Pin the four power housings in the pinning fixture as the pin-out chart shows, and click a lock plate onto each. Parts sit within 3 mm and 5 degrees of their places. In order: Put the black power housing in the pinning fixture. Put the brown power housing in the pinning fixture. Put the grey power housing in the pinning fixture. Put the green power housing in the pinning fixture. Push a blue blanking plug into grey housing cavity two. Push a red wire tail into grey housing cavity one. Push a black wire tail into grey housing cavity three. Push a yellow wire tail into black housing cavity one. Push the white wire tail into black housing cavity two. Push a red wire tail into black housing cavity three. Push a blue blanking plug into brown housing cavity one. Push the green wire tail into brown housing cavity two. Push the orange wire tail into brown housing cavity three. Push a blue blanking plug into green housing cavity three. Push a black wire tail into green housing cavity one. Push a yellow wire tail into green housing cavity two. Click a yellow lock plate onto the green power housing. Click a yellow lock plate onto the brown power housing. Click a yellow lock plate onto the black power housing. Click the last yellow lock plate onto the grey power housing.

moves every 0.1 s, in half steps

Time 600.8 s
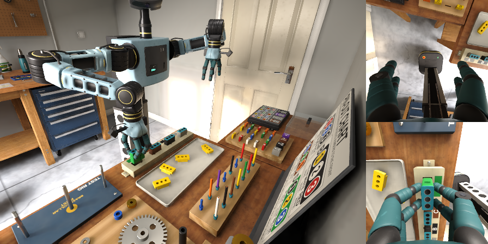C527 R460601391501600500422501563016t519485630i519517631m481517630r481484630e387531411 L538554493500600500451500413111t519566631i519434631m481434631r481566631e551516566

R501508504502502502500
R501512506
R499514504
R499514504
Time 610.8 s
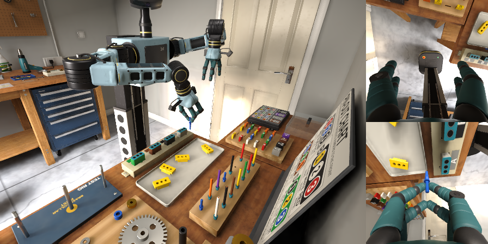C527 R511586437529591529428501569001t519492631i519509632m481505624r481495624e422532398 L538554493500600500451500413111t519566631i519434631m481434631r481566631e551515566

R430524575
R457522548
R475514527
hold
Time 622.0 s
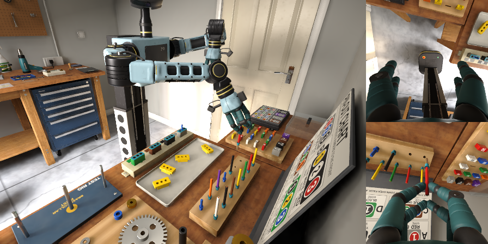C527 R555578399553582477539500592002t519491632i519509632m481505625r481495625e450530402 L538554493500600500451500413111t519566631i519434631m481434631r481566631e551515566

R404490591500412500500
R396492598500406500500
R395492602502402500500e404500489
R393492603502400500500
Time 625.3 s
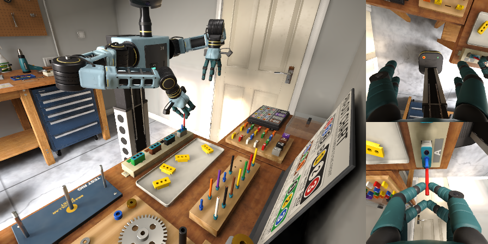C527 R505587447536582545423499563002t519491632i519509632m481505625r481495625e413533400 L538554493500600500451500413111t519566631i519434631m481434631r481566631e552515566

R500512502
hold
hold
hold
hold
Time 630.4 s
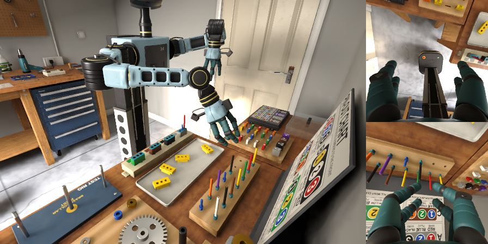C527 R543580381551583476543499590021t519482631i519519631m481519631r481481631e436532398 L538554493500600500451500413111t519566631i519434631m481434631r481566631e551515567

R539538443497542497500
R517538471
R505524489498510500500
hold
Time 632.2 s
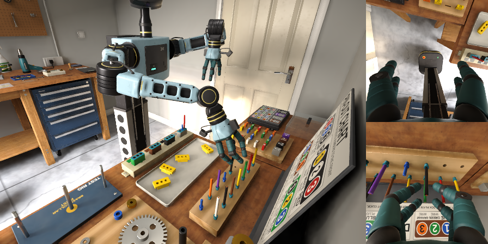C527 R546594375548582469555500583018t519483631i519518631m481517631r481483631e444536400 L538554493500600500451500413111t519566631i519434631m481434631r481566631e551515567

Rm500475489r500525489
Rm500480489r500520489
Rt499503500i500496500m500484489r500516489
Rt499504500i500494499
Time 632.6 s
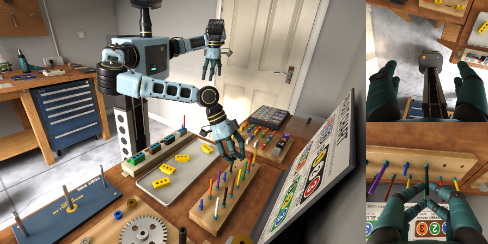C527 R546594375548582469555500583004t519490632i519511632m481505627r481495627e444536400 L538554493500600500451500413111t519566631i519434631m481434631r481566631e551515567

Rt499506499i500491498m500484489r500516489
Rt500507498i500489496m500483488r500516488
Rt500507497i500488495r500517488
Rt501508495i500487493m500483488
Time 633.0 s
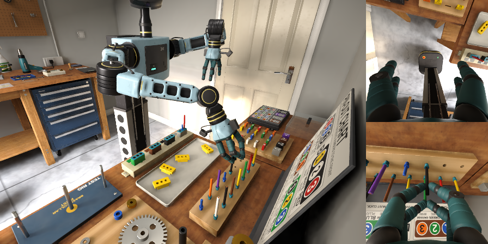C527 R546594375548582469555500583002t518491632i519510632m481505626r481495626e444536400 L538554493500600500451500413111t519566631i519434631m481434631r481566631e551515567

hold
hold
hold
hold
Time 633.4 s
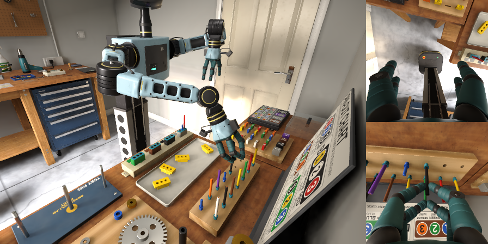C527 R546594375548582469555500583002t519492631i519509631m481505626r481495626e444536400 L538554493500600500451500413111t519566631i519434631m481434631r481566631e551515567

hold
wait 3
R497486503
R497474503
R497460503
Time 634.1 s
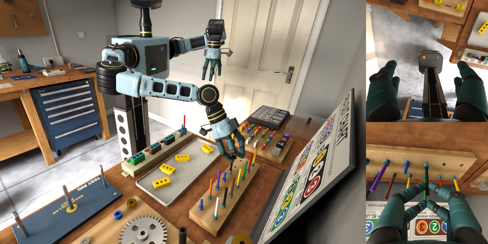C527 R546592375548582468555500583002t519492631i519509631m481505626r481495626e444536400 L538554493500600500451500413111t519566631i519434631m481434631r481566631e551515567

R499450504
R499440504
R499436506
R490438516498490500500
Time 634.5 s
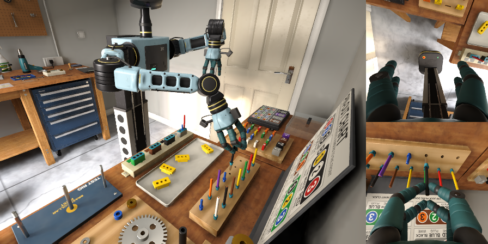C527 R546583375548582468555500583002t519492631i519509631m481505626r481495626e443533400 L538554493500600500451500413111t519566631i519434631m481434631r481566631e551515567

R480448533498478500500
R463464557500458500500e445486490
R447476580500438500500e426490490 Le501508494
R432486604500422500500
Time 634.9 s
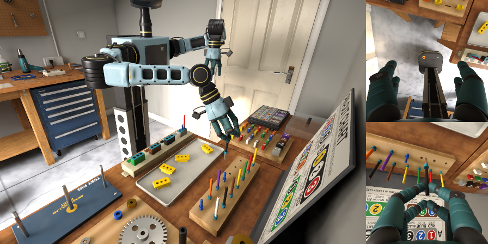C527 R541578384554582479535501594002t519492631i519510631m481505626r481495626e436531398 L538554493500600500451500413111t519566631i519434631m481434631r481566631e551515567

R424490618500410500500
R418492627502404500500
R418492629502402500500
R416492631502400500500
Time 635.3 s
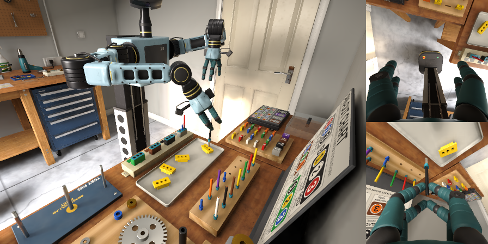C527 R528576404557582507486501599002t519492631i519510631m481505626r481495626e422531398 L538554493500600500451500413111t519566631i519434631m481434631r481566631e552516566

R416492631502400500500
R414492630502400500500
R412492630502402500500
R408496629502418500500
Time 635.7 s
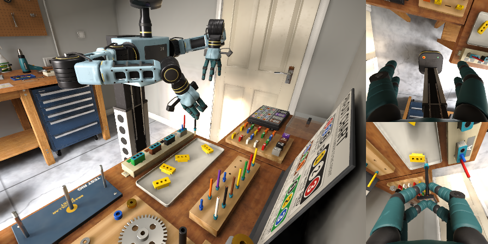C527 R515575424546582535439501579002t519492631i519510631m481505626r481495626e414532399 L538554493500600500451500413111t519566631i519434631m481434631r481566631e552516566

R405502622502438500500
R416514602502462500500
R434522577
R459520548502490502500
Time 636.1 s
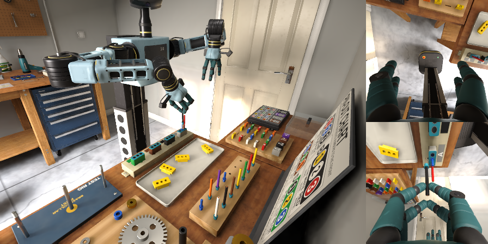C527 R502577439538582544424501564002t519492631i519510631m481505626r481495626e407532401 L538554493500600500451500413111t519566631i519434631m481434631r481566631e552516566

R478514526
hold
hold
hold
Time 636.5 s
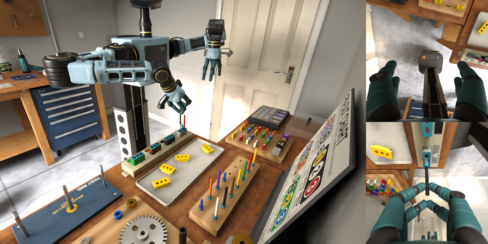C527 R501579441536582545423500563002t519492631i519510631m481505626r481495626e406532402 L538554493500600501451500413111t519566631i519434631m481434631r481566631e552516566

hold
hold
R500504502502500500500
R500508502502500502500
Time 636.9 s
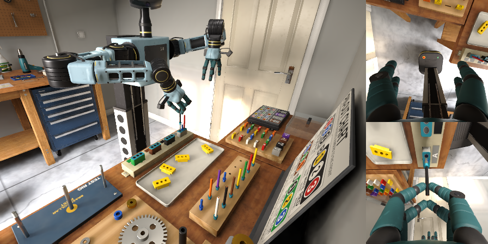C527 R501579441536582545422499563002t519492631i519510631m481505626r481495626e406532402 L538554493500600500451500413111t519566631i519434631m481434631r481566631e552516566

R500514500503500503500
R500514502
R500516502
R500514502
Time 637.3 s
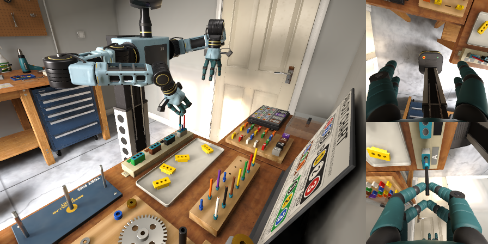C527 R501581441535582546422498563002t519492631i519510631m481505626r481495626e406532401 L538554493500600500451500413111t519566631i519434631m481434631r481566631e552516566

R500514502
R500514502
R500514502
R499516504
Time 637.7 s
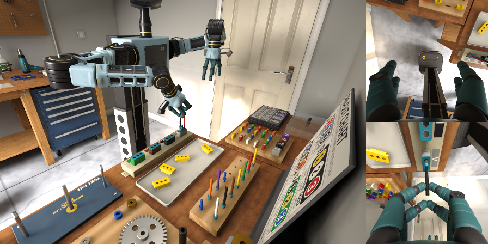C527 R501584441535581546422498563002t519492631i519510631m481505626r481495626e407533401 L538554493500600500451500413111t519566631i519434631m481434631r481566631e552516566

R499516504
R497514503
R498514502
R498514502
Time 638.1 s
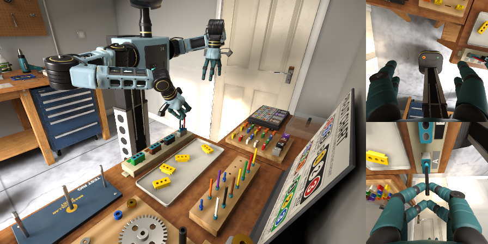C527 R501586441535582546422498563002t519492631i519510631m481505626r481495626e407533401 L538554493500600500451500413111t519566631i519434631m481434631r481566631e552516566

R500514502
R499512504
hold
hold
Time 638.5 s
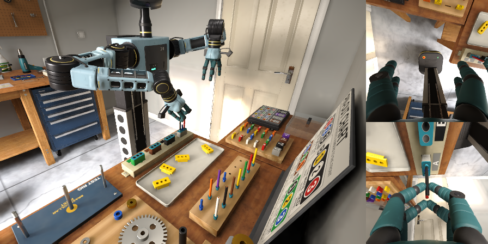C527 R501588441535581546423498563002t519492631i519510631m481505626r481495626e407533401 L538554493500600500451500413111t519566631i519434631m481434631r481566631e552516566

hold
hold
Rt500491500i500507500m500483487r500517487
Rt500485500i500512500
Rt500480498i500514499r500518487
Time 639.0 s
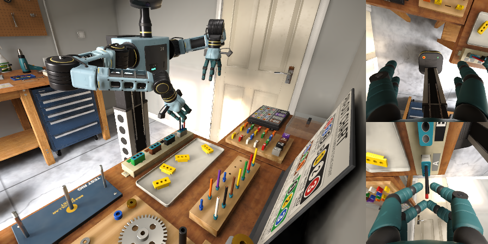C527 R501588441535582546423498563018t519482631i519516631m481505625r481495625e407533401 L538554493500600500451500413111t519566631i519434631m481434631r481566631e552516566

Rt500492500i500508500m500482487r500518487
Rt500503501i500501500m500482487r500518487
Rt500508501i500496500
hold
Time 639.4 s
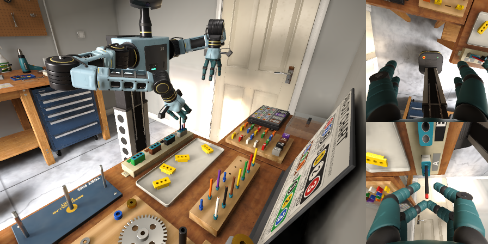C527 R501588441535582546423498563022t519481631i519519631m481505624r481495624e407533401 L538554493500600500451500413111t519566631i519434631m481434631r481566631e552516566

Rt500503500i500497500r500518486
hold
hold
Rm500482487
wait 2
R487498487r500519487
R477498474
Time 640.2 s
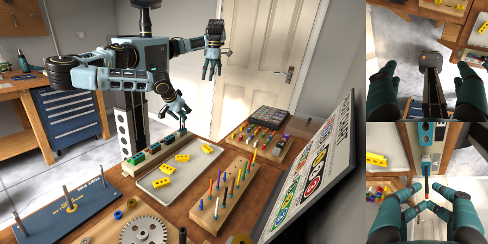C527 R501588441535582546422498563018t519483631i519517631m481505624r481495624e407533401 L538554493500600500451500413111t519566631i519434631m481434631r481566631e552516566

R472500469
R475502474
R483506484
R492510492
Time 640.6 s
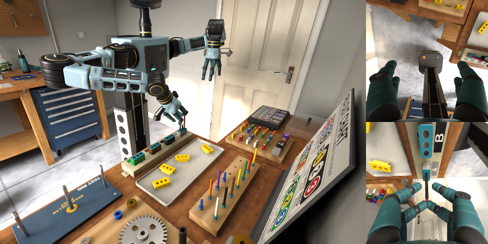C527 R497589436535581546423498563018t519483631i519517631m481505624r481495624e402532403 L538554493500600500451500413111t519566631i519434631m481434631r481566631e552516566

R496516499
R498522502
R500524502
R498526502
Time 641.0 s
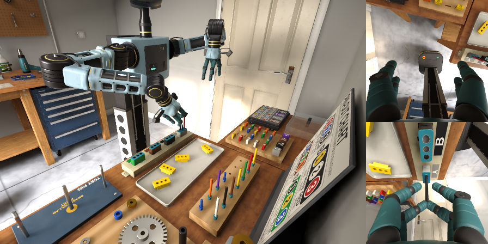C527 R496590436536581546423498563018t519483631i519517631m481505623r481495623e402532403 L538554493500600500451500413111t519566631i519434631m481434631r481566631e552516566

hold
R500522500
Rm500480485
hold
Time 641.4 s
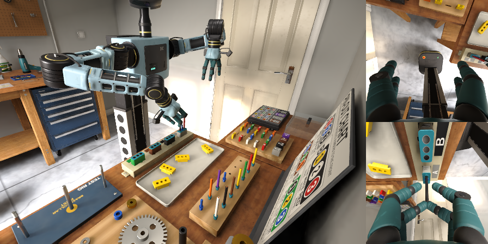C527 R497591436536581547422498563018t519483631i519517631m481505621r481495622e402533403 L538554494500600500452500413111t519566631i519434631m481434631r481566631e552516566

hold
R498520502m500480486
R500514500497502503500t500499500i500501500m500504506r500493506
R510490494497508503500m500519512r500485509
R527462481497518503500m500524513r500483510
R564450461498540502500i500501500m500524512r500485508
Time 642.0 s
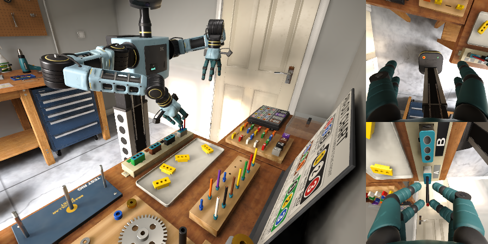C527 R498590434537581545425498566020t519482631i519518631m481517630r481484629e403533403 L538555493500600500451500413111t519566631i519434631m481434631r481566631e552516566

R597448440498562502500m500507503r500494503
R623462425498580500500m500496498r500499500e571500477
R638472414498590498500m500492497r500502499e589500477
R644480407498594498500r500502499e603496480
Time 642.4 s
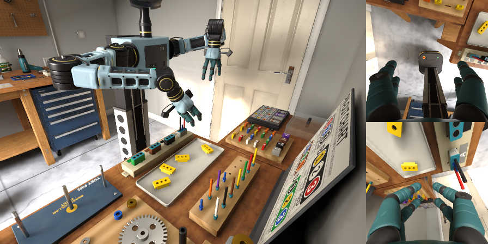C527 R515584423549582528453498588021t519482631i519518631m481522632r481479632e412533400 L538554493500600500451500413111t519566631i519434631m481434631r481566631e552516566

R647484404498596498500m500496499r500502500
R647482404497598497500r500502500
R646482406497598497500
R648482406497600497500
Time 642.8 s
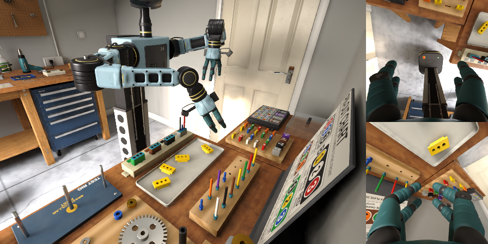C527 R538582407556583501502498600021t519482631i519518631m481519631r481481631e431533398 L538554493500600501451500413111t519566631i519434631m481434631r481566631e552516566

R646482406497600497500e669492534
R644486407496598499500e680488555
R634494413494592499500
R603516433494572499500
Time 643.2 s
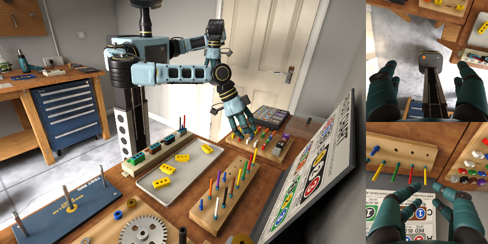C527 R560580391548583472551499586021t519482631i519518631m481519631r481482631e457532405 L538554493500600501451500413111t519566631i519434631m481434631r481566631e552516566

R567536458494548499500
R531538478496526499500
hold
hold
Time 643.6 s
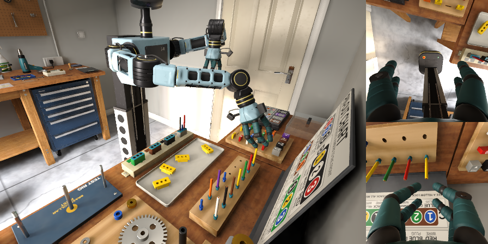C527 R569585386541582461568500573021t519482631i519518631m481519631r481482631e469534412 L538554493500600500451500413111t519566631i519434631m481434631r481566631e552516566

R498502500498502498500
R498500502
hold
hold
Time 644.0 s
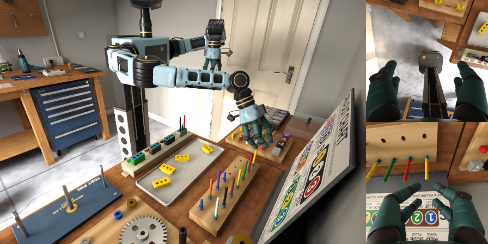C527 R569586385542582461569500573021t519482631i519518631m481519631r481482631e469534412 L538554493500600500451500413111t519566631i519434631m481434631r481566631e552516566

R497514503
R495530503
R495544503
R497546503
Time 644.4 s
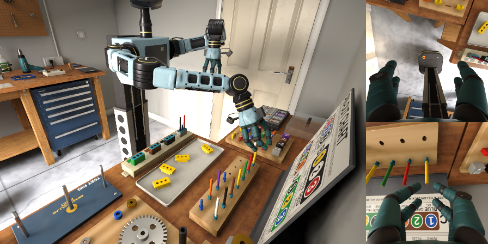C527 R569589385542582461569500573021t519482631i519518631m481519631r481482631e469536412 L538554493500600500451500413111t519566631i519434631m481434631r481566631e552516566

R497534503
hold
R497508503
hold
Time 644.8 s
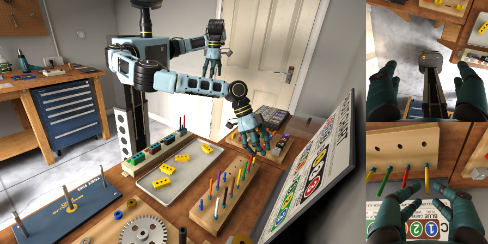C527 R569594386542582461569500573021t519482631i519518631m481519631r481482631e470537413 L538554493500600500451500413111t519566631i519434631m481434631r481566631e552516566

hold
R498498502
Rt500508500i500492500m500492500r500508500
Rt500510500i500490500m500475489r500525489
Rm500475489r500525489
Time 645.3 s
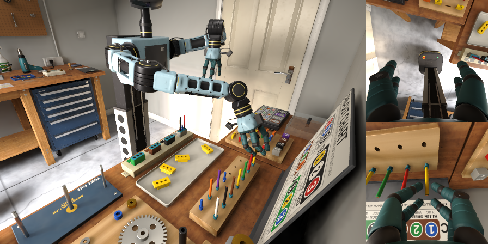C527 R569594386542582461569500573010t519487631i519514631m481511630r481489630e470538413 L538554493500600500451500413111t519566631i519434631m481434631r481566631e552516566

Rm500480489r500520489
Rt499503500i500496500m500484489r500516489
Rt499504500i500494499
Rt499506499i500491498m500484489r500516489
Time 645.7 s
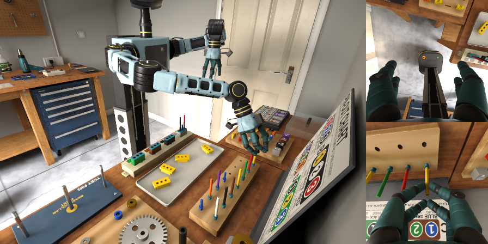C527 R569594386542582461569500573004t518491632i519510632m481505627r481495627e470538413 L538554493500600500451500413111t519566631i519434631m481434631r481566631e552516566

Rt499507498i500489496m500484488r500516488
Rt500507497i500488495m500483488
Rt500507495i500487493r500517488
hold
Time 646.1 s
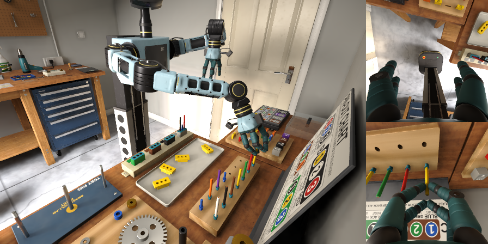C527 R569594385542582461569500573002t518491632i519509632m481505626r481495626e470538413 L538554493500600500451500413111t519566631i519434631m481434631r481566631e552516566

hold
hold
hold
R498488502
R498476502
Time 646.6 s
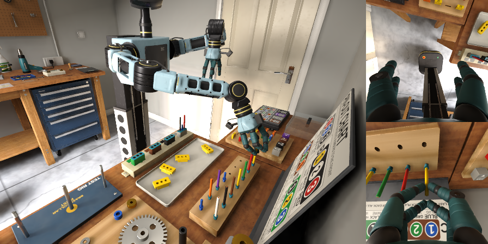C527 R569594385542582461569500573002t518491631i519509631m481505626r481495626e470538413 L538554493500600500451500413111t519566631i519434631m481434631r481566631e552516566

R498460502
R498450502
R498440502
R495434503
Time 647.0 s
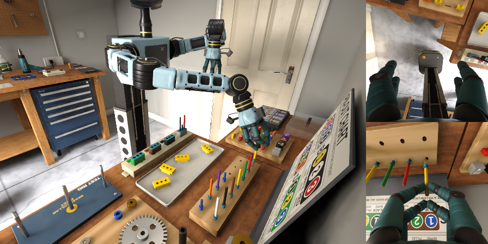C527 R569587385542582461569500573002t518491631i519509631m481505626r481495626e469535412 L538554493500600500451500413111t519566631i519434631m481434631r481566631e552516566

R484440509500492500500
R469450518500480500500
R442464530500460500500
R417476543500442500500
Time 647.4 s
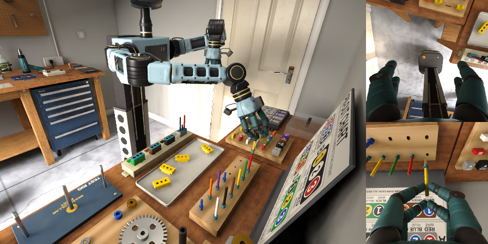C527 R566579388545582464562500578002t518491631i519509631m481505626r481495626e463532408 L538554493500600500451500413111t519566631i519434631m481434631r481566631e552516566

R392484554500426500500
R376490560500414500500e352498448
R366492566500408502500
R363494570502406502500
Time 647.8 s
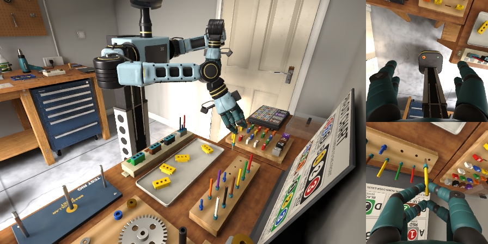C527 R548577396556582485525501597002t518491631i519509631m481505626r481495626e441531399 L538554493500600500451500413111t519566631i519434631m481434631r481566631e552516566

R363494572502404502500
R363494572502404500500
R363494570502404500500
R362494570502404500500
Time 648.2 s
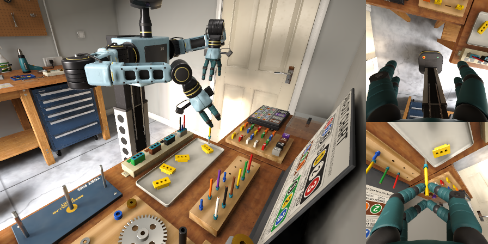C527 R527576407556582514475501597002t518491631i519509631m481505626r481495626e420532398 L538554493500600500451500413111t519566631i519434631m481434631r481566631e552516566

R362492570502404500500
R361494573502406500500
R368496579502422500500
R378502586502442500500
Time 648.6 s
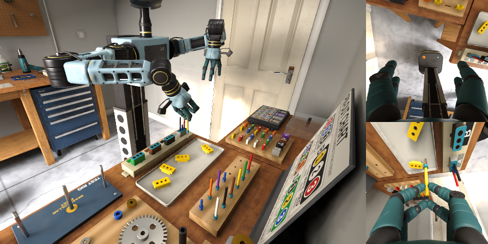C527 R506575419543582538433501574002t518491631i519509631m481505626r481495626e405531402 L538554493500600500451500413111t519566631i519434631m481434631r481566631e552516566

R403514579
R428522564502482502500
R458522542
hold
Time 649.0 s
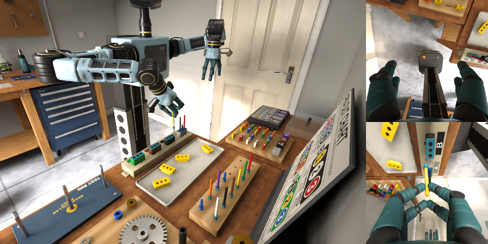C527 R493578429537582544423501564002t518491631i519509631m481505626r481495626e396530406 L538554493500600500451500413111t519566631i519434631m481434631r481566631e552516566

hold
hold
hold
R497498503
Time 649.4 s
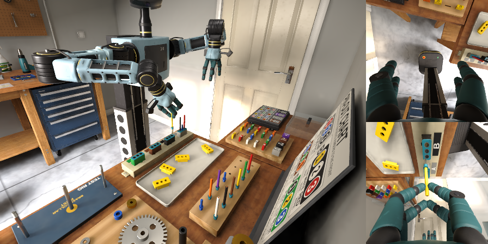C527 R492579430536582545423500563002t518491631i519509631m481505626r481495626e395530406 L538554493500600501451500413111t519566631i519434631m481434631r481566631e552516566

hold
R497502503502500502500
R500508502503500503500
R499514504503500505500
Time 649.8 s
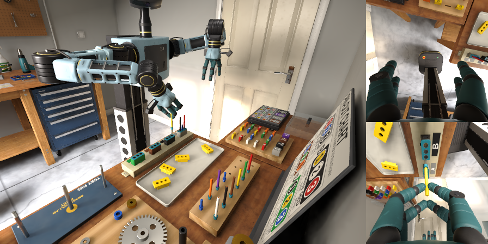C527 R492579430535582545422498563002t518491631i519509631m481505626r481495626e396530406 L538554493500600500451500413111t519566631i519434631m481434631r481566631e552516566

R500514502503500505500
R497514503
R498514502
R497514503
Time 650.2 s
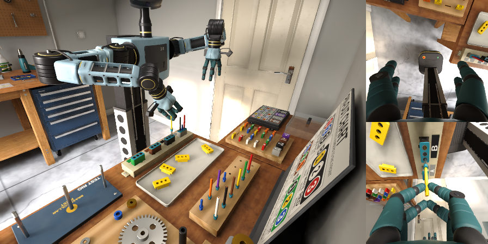C527 R491582430534582546423496563002t518491631i519509631m481505626r481495626e396530405 L538554493500600500451500413111t519566631i519434631m481434631r481566631e552516566

R500514502
R499514504
R500516502
R499516504
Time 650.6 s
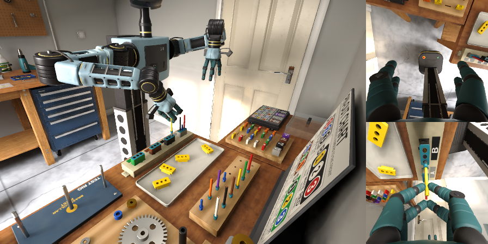C527 R491585430534582546423496563002t518491631i519509631m481505626r481495626e397530405 L538554493500600500451500413111t519566631i519434631m481434631r481566631e552516566

R499514504
R499514504
R500514502
R500514502
